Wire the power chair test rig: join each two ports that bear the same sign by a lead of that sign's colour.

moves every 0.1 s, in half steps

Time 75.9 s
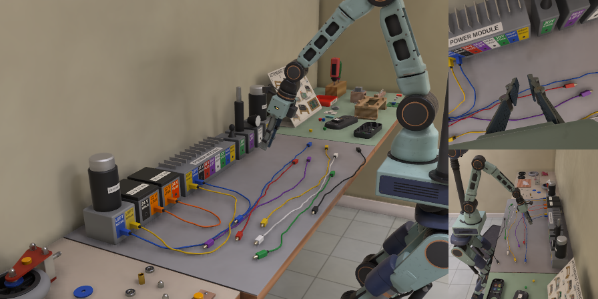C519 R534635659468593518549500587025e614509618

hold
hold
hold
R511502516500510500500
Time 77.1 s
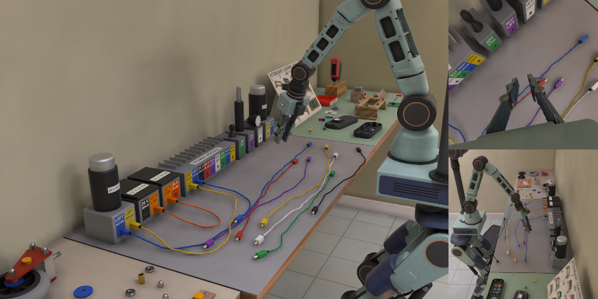C519 R551638684480593531585501553025e611510619

R542506560500536500500
R542508560502536498500
R540508562502538498500
R540508560500536500500
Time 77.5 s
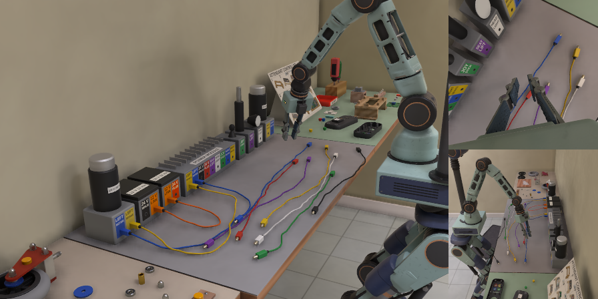C519 R560639697490593536596500527025e606512621

R540506562500536500500
R542506560500536500500
R542506562502536500500
R542506562502536500500
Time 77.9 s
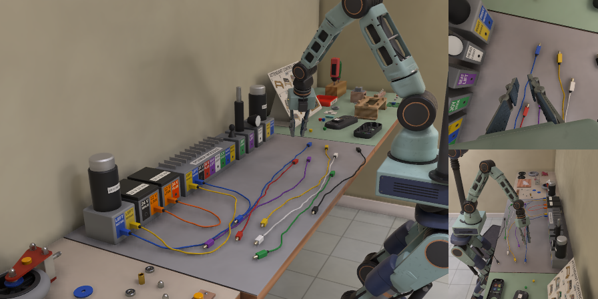C519 R569641710500593537600500500025e601516626

R540508560500536500500
R542508562500536500500
R542508562502536500500
R540506560502534500500
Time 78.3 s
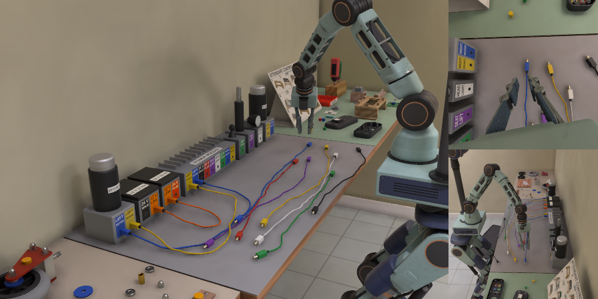C519 R578642724510593536596500473025e596521633

R536506557500532500500
R532506547500526500500
R523504535500520500500
R513500520502512500500
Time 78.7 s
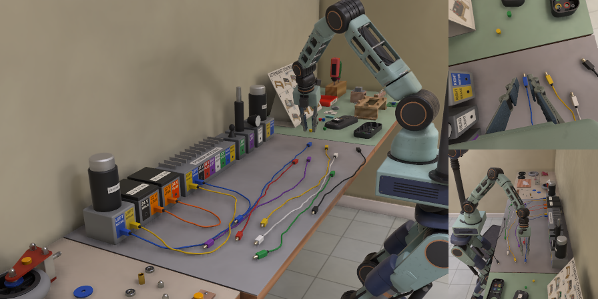C519 R584643733516593533590500456025e592527640

hold
hold
hold
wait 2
R498502500
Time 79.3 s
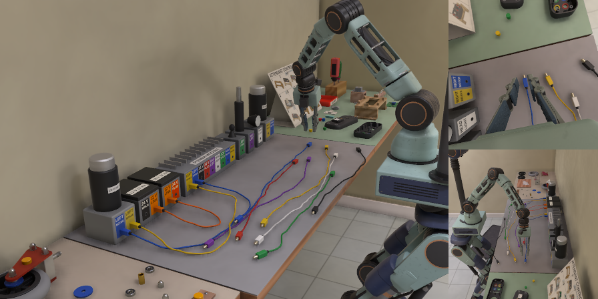C519 R584643733516593534589500455025e592527640

hold
hold
hold
R498522494500502498500
R496546490500506498500
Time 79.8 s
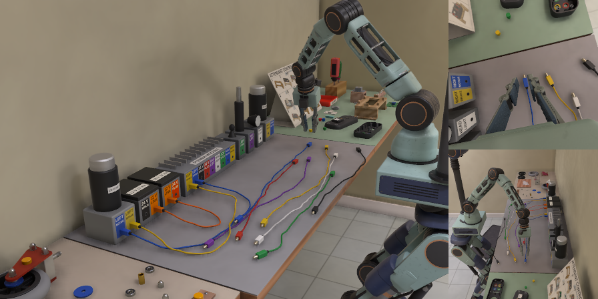C519 R584645733517593534589500455026e590528641

R494560490500506500500
R496556492500504500500
R498544494
R498532496500502500500
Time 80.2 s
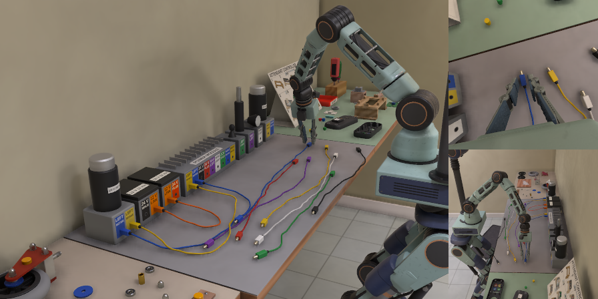C519 R583657731519593533588499452025e585534643

R502516500
hold
R500498500
hold
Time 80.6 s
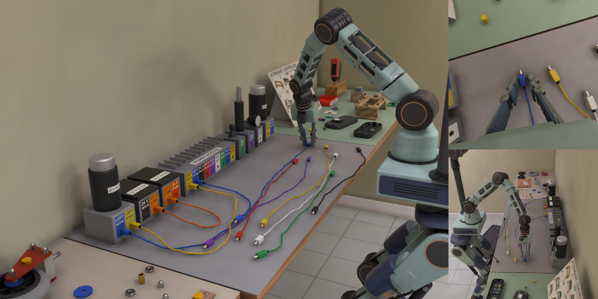C519 R583659731519593533587499451025e584536644

R500500500500500500475
hold
R500500500
hold
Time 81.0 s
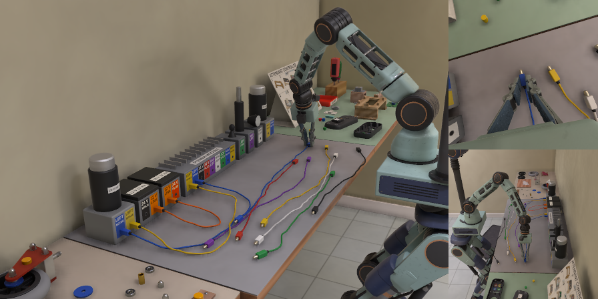C519 R583659731519593533587499451013e584536644

hold
hold
hold
hold
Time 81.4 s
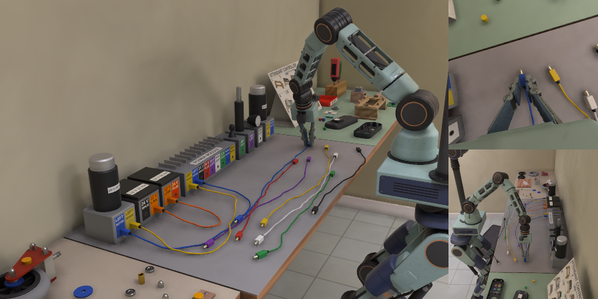C519 R583659731519593533587499451012e584536644

R500474500500490500500
R498448502500478500500
R496444506500470502500
R491456514498464500500
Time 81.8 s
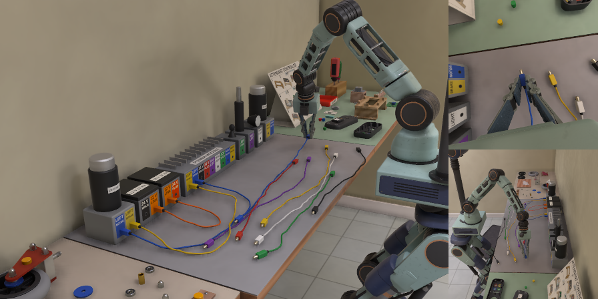C519 R582649732512593536595500467012e591529642

R489470518498462498500
R487480521500464500500
R485488523502462502500
R483492525500462500500
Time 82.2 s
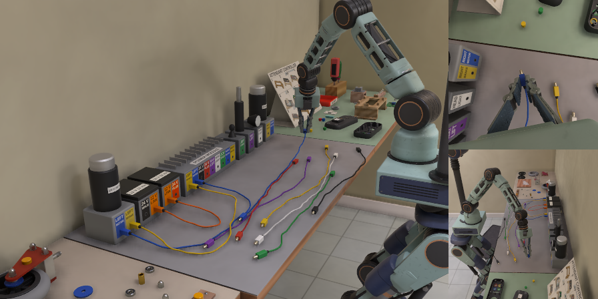C519 R579645737502593537600500496012e599525645

R483496525500462500500
R483498525500462500500
R483498525500462502500
R483498525500462502500
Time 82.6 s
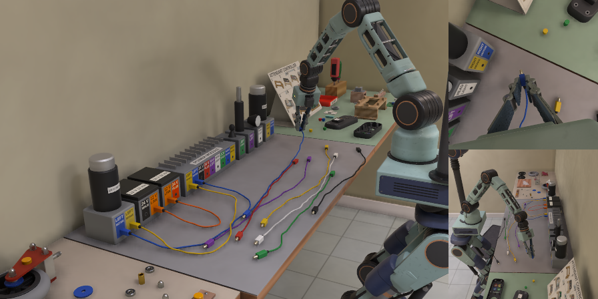C519 R575645742491593536597500524012e607525652

R483498525500462500500
R483496525500462500500
R483496525500462500500
R483498525500462502500
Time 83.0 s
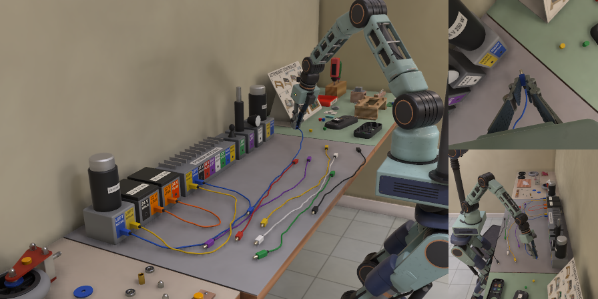C519 R571644747482593532586500551012e615528659

R481498525500462502500
R483498527502462500500
R481502527502462500500
R479508527500462500500
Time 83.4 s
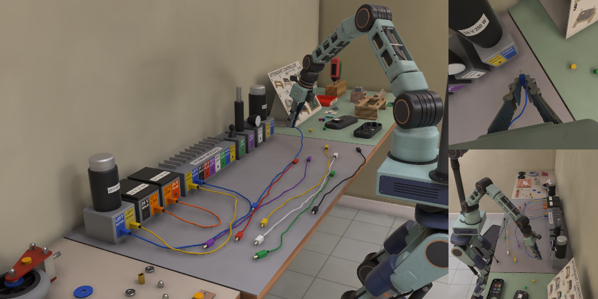C519 R567644753473593526568500573012e622533668

R475518529500464500500
R473528527500468500500
R473536523500476500500
R477534517500484502500
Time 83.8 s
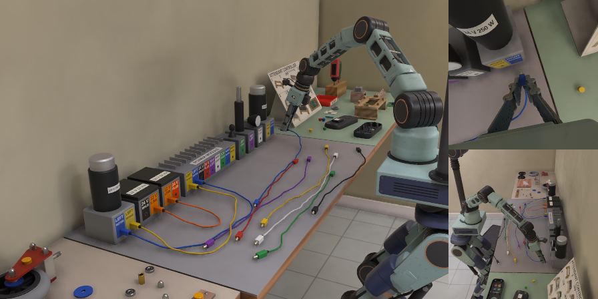C519 R561651759468593518551500586012e623544677

R486522507502492502500
hold
R500498500
hold
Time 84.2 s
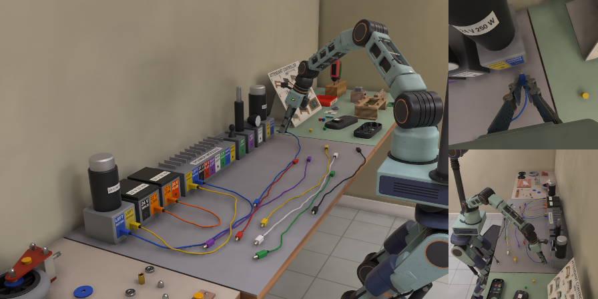C519 R560652759467593519549500587012e623547679

R500502500
R498500500
R486500503
R476502505
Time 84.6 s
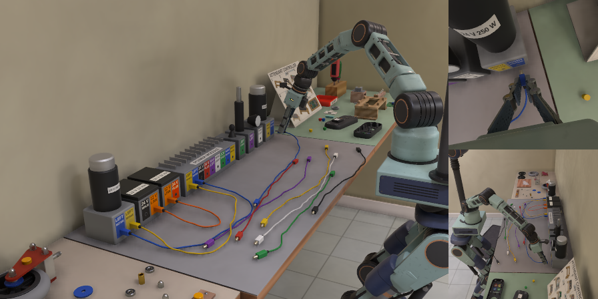C519 R558652759467593519549500587012e622548679

R476502507
R484500507
R488500506500498500500
R490500506
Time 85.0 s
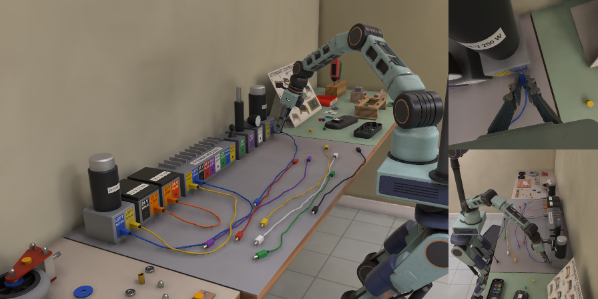C519 R555653761468593518549500587012e619550680

R492498504
R490498504
R490500504
R494502502500500502500
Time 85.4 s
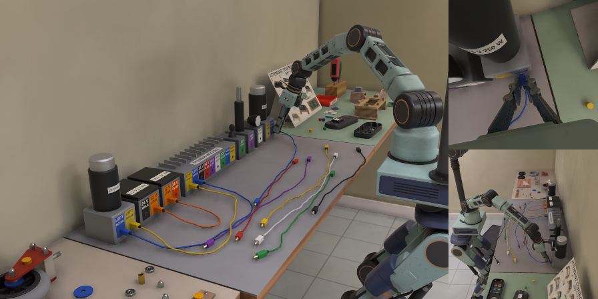C519 R554652761468593518549500587012e618551680

hold
hold
R492502504
R486502509502500502500
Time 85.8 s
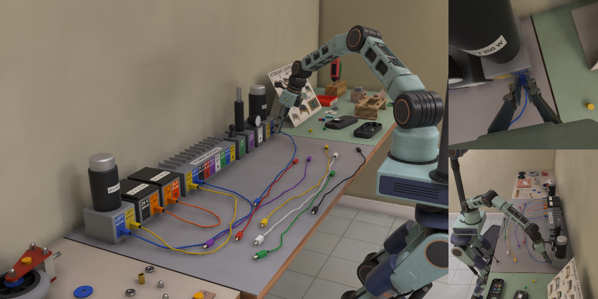C519 R553652762467593518549500587012e618552680

R484502509
R486502509
hold
hold
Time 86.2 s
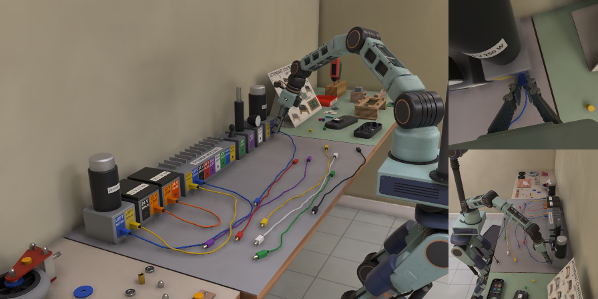C519 R553652762467593518548500588012e618553681

R494502502
R502502498500502500500
hold
R502502498
